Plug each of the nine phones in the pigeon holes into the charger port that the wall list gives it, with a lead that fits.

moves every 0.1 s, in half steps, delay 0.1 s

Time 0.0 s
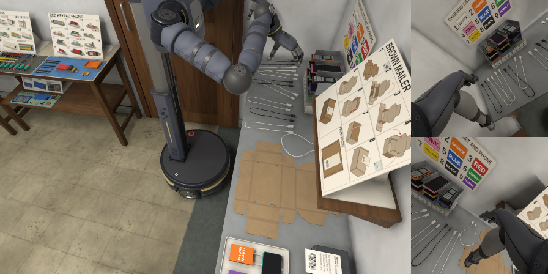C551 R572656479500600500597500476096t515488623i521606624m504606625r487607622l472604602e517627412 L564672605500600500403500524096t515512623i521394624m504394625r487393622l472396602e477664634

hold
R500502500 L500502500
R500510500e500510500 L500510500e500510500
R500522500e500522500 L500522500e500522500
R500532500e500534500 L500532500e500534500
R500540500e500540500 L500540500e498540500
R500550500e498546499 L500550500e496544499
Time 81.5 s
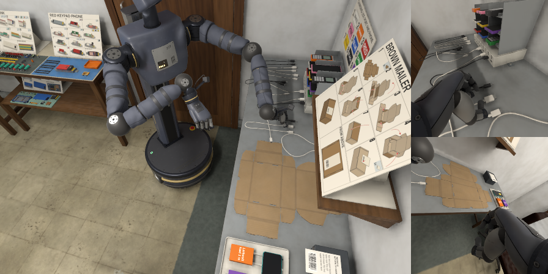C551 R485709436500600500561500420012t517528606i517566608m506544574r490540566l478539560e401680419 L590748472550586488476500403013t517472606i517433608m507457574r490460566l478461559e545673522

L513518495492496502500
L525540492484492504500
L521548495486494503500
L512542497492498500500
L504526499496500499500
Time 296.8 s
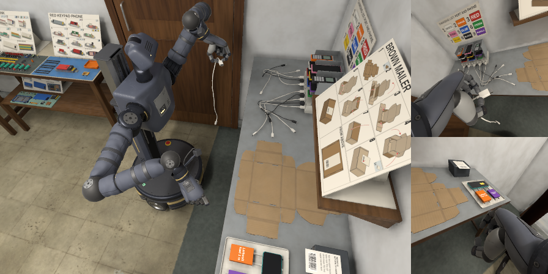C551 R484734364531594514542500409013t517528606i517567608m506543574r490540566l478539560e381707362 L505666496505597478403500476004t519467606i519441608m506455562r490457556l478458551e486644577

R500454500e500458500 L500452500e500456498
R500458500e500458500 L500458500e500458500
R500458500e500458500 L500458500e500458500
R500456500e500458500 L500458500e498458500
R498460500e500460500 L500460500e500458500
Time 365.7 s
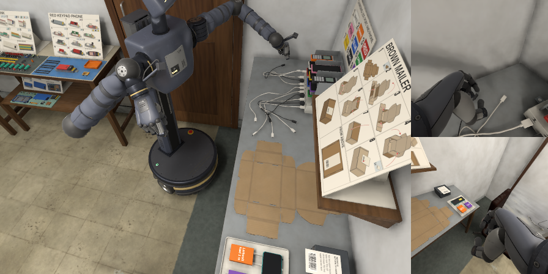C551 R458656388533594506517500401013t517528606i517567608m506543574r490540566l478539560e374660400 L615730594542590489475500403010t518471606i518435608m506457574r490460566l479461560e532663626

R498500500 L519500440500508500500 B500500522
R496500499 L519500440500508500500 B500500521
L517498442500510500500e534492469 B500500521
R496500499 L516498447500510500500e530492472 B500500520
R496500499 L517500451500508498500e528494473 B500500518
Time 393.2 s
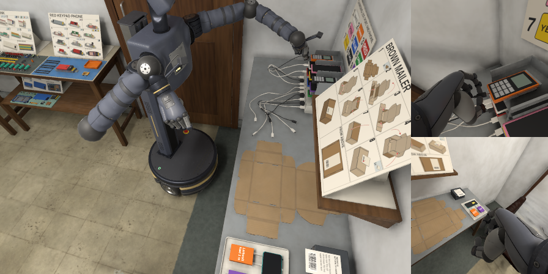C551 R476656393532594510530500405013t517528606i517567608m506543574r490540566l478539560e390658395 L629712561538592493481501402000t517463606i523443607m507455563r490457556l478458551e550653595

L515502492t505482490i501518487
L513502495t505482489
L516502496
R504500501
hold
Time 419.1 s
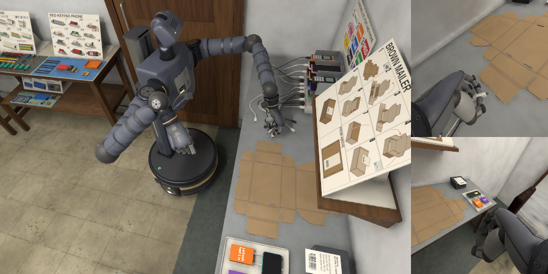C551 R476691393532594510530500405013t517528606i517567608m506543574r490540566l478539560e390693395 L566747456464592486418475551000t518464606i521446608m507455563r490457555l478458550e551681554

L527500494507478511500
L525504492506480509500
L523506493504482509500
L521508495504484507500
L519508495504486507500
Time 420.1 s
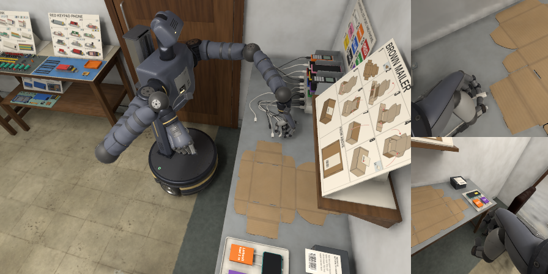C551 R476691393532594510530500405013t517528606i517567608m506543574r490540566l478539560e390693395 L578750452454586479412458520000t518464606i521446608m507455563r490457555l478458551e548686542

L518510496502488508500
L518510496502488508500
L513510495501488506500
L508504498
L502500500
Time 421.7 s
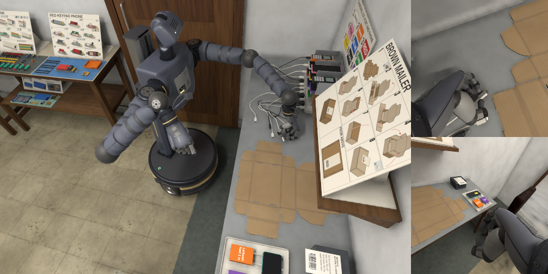C551 R476691393532594510530500405013t517528606i517567608m506543574r490540566l478539560e390693395 L583753450451584475413452508011t518472606i521437608m507456566r490458558l478459552e546691536

Lm500500505r500501505l500500503
Ll500500503
L502498500r500499503l500500502
L506496499r500500502
L506496501m500500501
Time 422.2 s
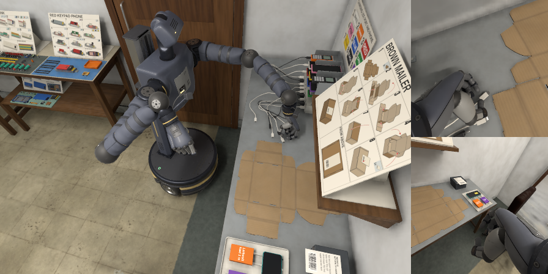C551 R476691393532594510530500405013t517528606i517567608m506543574r490540566l478539560e390693395 L583753450451584475413452508010t518471606i518435608m507456573r490460565l478460558e545691535

L506496501l501500501
L506496501
L504494499499500496500
L502490500500500490500l500501501
L500486500498500484500
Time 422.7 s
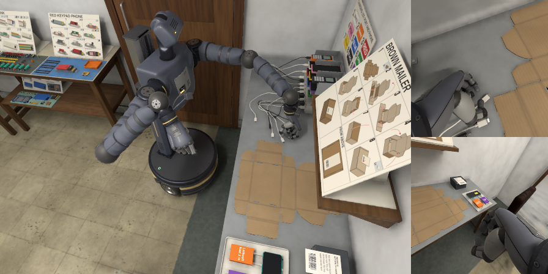C551 R476691393532594510530500405013t517528606i517567608m506543574r490540566l478539560e390693395 L584752450452584475412452508010t518471606i518435608m507457574r490460566l479460559e545691535

L500486502498498482500
L499488504498500482500
L497492507497500480500
L496496507497500480500
L498496509497502480500e501468520
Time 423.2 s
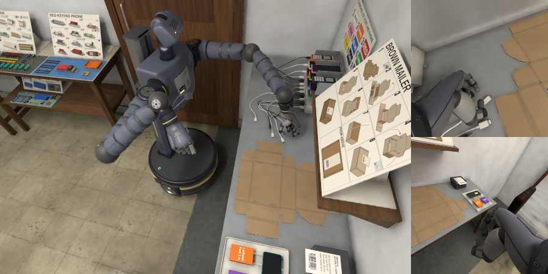C551 R476691393532594510530500405013t517528606i517567608m506543574r490540566l478539560e390693395 L585749451467590473406468509010t518471606i518435608m507457574r490460566l479461560e547684541

L498496511495502481500
L496496511495502481500
L496498511495502481500e506492527
L498496511497502478500e507500523
L498498511497502480500
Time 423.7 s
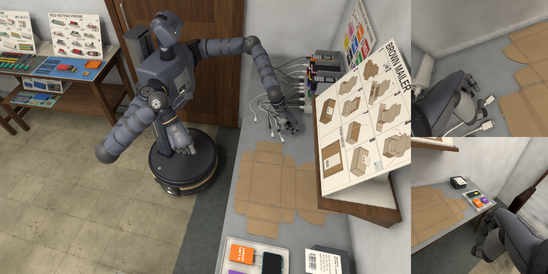C551 R476691393532594510530500405013t517528606i517567608m506543574r490540566l478539560e390694395 L585748453484594470402486511010t518471606i518435608m507457574r490460566l479461560e548678546

L498496509496502482500
L497500507497500488500
L499500502499500494500
L500500500
hold
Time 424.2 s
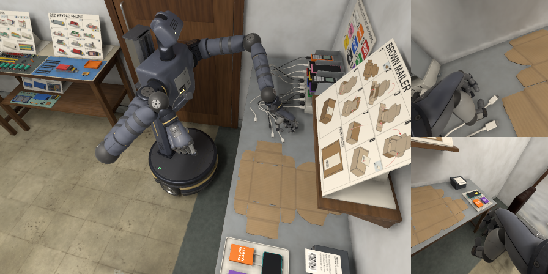C551 R476691393532594510530500405013t517528606i517567608m506543574r490540566l478539560e390694395 L585748455496594467401500512010t518471606i518435608m507457574r490460566l479461560e548676550

hold
L497504497500492500500
L494510491500482500500e497514480
L491514488500478500500e498524476
L491516488500478500500e496520472
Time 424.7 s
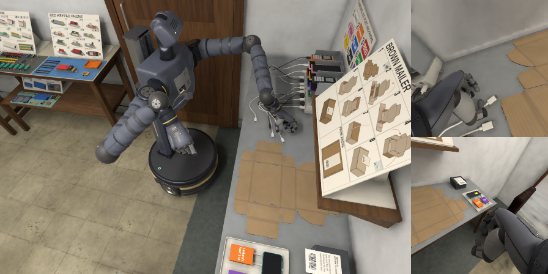C551 R476691393532594510530500405013t517528606i517567608m506543574r490540566l478539560e390694395 L584749454499594467400500504010t518471606i518435608m507457574r490460566l479461560e548677548

L491516490500478500500e492514467
L489514490500476500500
L489516490500478500500
L491518490502480500500
L494526493502486500500
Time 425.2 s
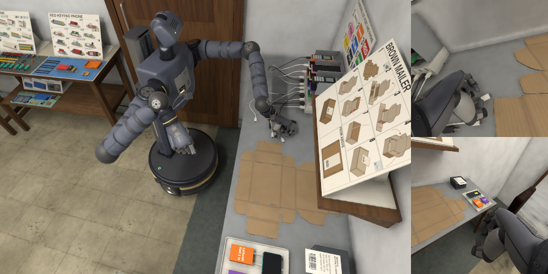C551 R476691393532594510530500405013t517528606i517567608m506543574r490540566l478539560e390694395 L582753451505594468401500483010t518471606i518435608m507457574r490460566l479461560e546682540

L497530497500492500500
L500520498
L500508500
Lt500500501i499500500
hold
Lt500497501i500504500
Lt500496501
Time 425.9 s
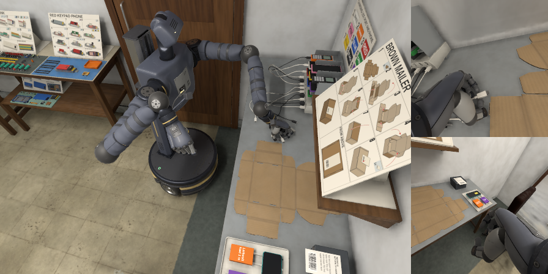C551 R476691393532594510530500405013t517528606i517567608m506543574r490540566l478539560e390693395 L581757450507594468402500478009t518470606i518436607m507457574r490460566l479461560e545685535

Li501504501
Li501504501
Lt499498500i500505500
Lt499498500i500505500
Lt500499499i500503499l500500499
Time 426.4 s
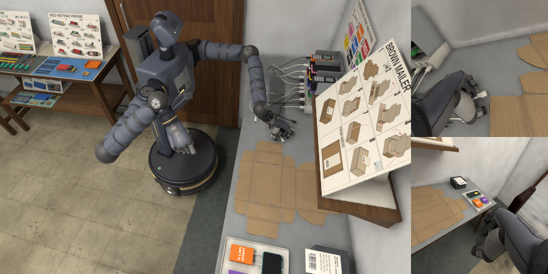C551 R476691393532594510530500405013t517528606i517567608m506543574r490540566l478539560e390694395 L581757450507594468402500478003t518467606i519441608m507457574r490460566l479461560e545685535

Lt501491495i502509495m500500497r500499498l501499498
L500508502498500500500t502484491i503515490r500500497l501500497
L500508502489500496500t502482490i504516489m500500497r500500497l501499497
L500510500478500495500t501481490i503518489m500500497r500500497
L500510502472500494500t502481489m500500497r500500497l501500498
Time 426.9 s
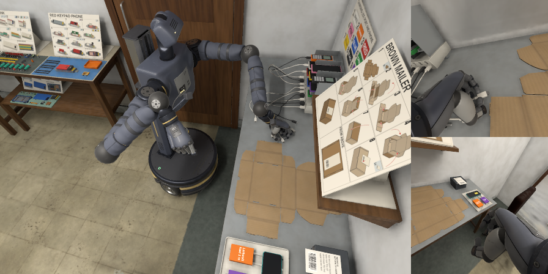C551 R476691393532594510530500405013t517528606i517567608m506543574r490540566l478539560e390694395 L581757450509593465403501477002t518466605i519443607m507456571r490460563l479461557e545685537

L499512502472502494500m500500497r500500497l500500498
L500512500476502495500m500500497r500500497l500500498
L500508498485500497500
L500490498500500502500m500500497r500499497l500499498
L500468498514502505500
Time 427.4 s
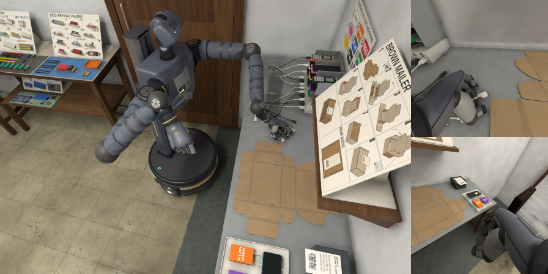C551 R476691393532594510530500405013t517528606i517567608m506543574r490540566l478539560e390694395 L582757450513583446403501477002t519466606i519443608m507456567r490460559l479460554e548686544

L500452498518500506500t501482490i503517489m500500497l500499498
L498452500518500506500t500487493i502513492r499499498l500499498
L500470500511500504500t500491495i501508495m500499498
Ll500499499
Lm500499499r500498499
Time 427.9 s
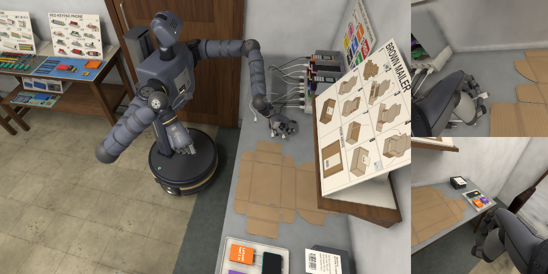C551 R476691393532594510530500405013t517528606i517567608m506543574r490540566l478539560e390694395 L581748450510590457403500478001t518466606i519443608m507456563r490458556l478459551e546680541

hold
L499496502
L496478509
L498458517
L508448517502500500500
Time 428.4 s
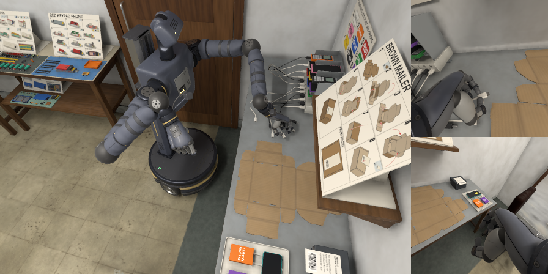C551 R476691393532594510530500405013t517528606i517567608m506543574r490540566l478539560e390694395 L581746450509590457403500478002t518466606i518443608m507455562r490457555l478458551e547678542

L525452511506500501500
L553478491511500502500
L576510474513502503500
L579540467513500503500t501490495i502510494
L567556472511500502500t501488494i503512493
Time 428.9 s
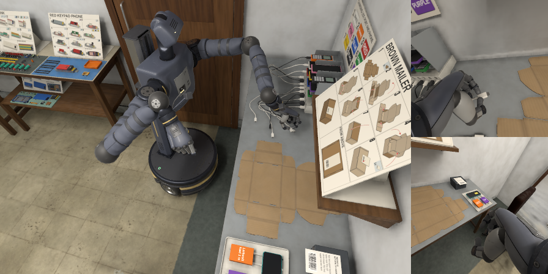C551 R476691393532594510530500405013t517528606i517567608m506543574r490540566l478539560e390694395 L591739450508593463402500478002t518466606i518443608m507455562r490457555l478458551e545677540

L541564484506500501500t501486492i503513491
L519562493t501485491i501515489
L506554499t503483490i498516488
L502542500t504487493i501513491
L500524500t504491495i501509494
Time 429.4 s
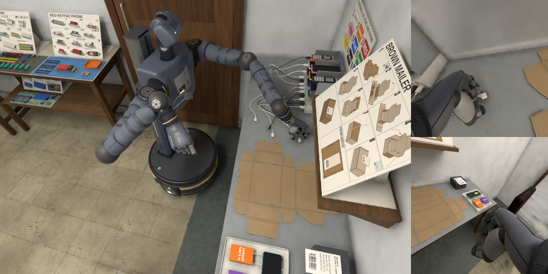C551 R476691393532594510530500405013t517528606i517567608m506543574r490540566l478539560e390694395 L601754446507595468402500478002t516466606i519443608m507455562r490457555l478458551e542691529

hold
L500510500t503489494i502511493
Lt503487493i503513492
Lt502486493i502514492
Lt501493497i500507496
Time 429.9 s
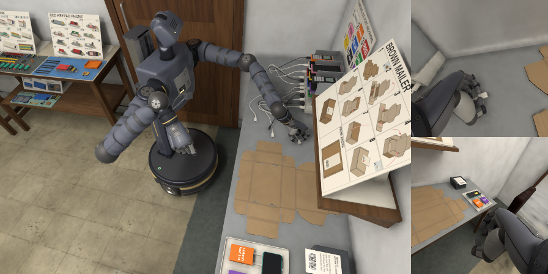C551 R476691393532594510530500405013t517528606i517567608m506543574r490540566l478539560e390694395 L601756447508594468402500478002t518466606i521443608m507455562r490457555l478458551e542693529

Lt501500500i501500500
Lt500502500i500498500
Lt499503500i499497500
Lt499505501i500495500
Lt500505501i500494500m500501503r500502502l500501502
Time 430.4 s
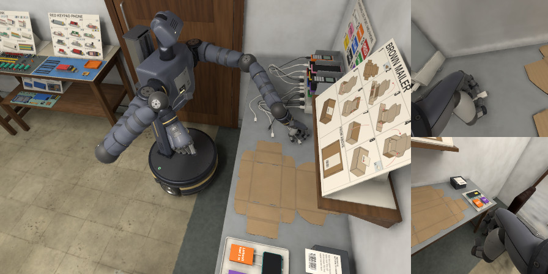C551 R476691393532594510530500405013t517528606i517567608m506543574r490540566l478539560e390694395 L601757447507594468402500478005t518467606i519441608m507455562r490457555l478458551e542693529

Lt499505501i499494500m500501506r500501503l500501503
Li498498500r500502507l501502506
Li499500500m500500506r500500505l501501503
Lt499502501m500500506r500501503
Lt500501501m499500506r500501505l500501504
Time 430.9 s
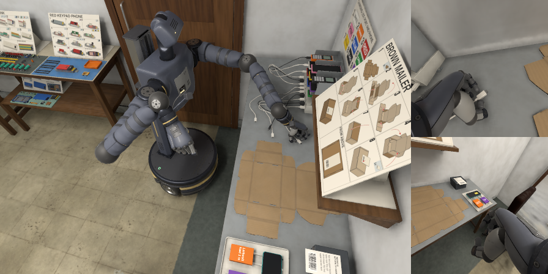C551 R476691393532594510530500405013t517528606i517567608m506543574r490540566l478539560e390694395 L601757446507594468402500478012t518472606i518435607m507456569r490459561l478460556e542693529

Lt500497500i500503499m500500502r500501503l500501503
L498486500t500493498i501506497m500500497r500500499l501500500
L499462502t500491497i501508497m500500497
L499452513t500501501i500497502m500500502r500500502l500500501
L494458526i499495503m500500502r500500502l500500502
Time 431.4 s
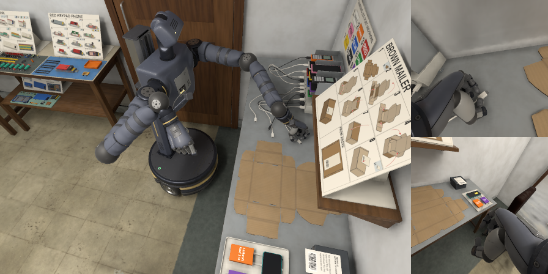C551 R476691393532594510530500405013t517528606i517567608m506543574r490540566l478539560e390694395 L601754447507594468402500478003t518466604i519441605m506456571r490459563l479460557e542691530

L494474526m500500502r500500502
Lm500500501r500500501l500500501
L500498502t500501500
hold
hold
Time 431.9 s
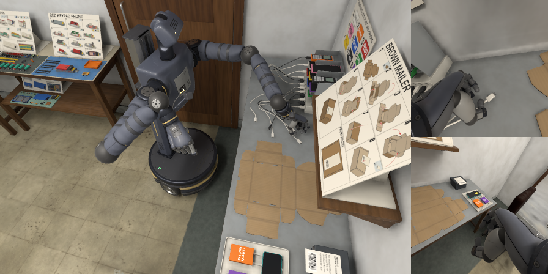C551 R476691393532594510530500405013t517528606i517567608m506543574r490540566l478539560e390694395 L600748451507594468402500478009t517470606i518436608m506457574r490460566l478461559e545685535

hold
L499508496500490500500
L500516490500480500500
L499520486500476500500
L499518488500476500500
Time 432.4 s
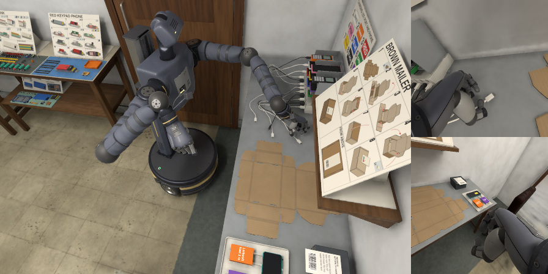C551 R476691393532594510530500405013t517528606i517567608m506543574r490540566l478539560e390694395 L600749450510594469404500471010t517470606i518436608m506457574r490460566l478461559e543687532

L500520490500474500500e475536455
Re498500500 L502522489500476500500e471546454
Re500498500 L500530492502482500500e475546463
L499534496502490500500e480540478
L500524498
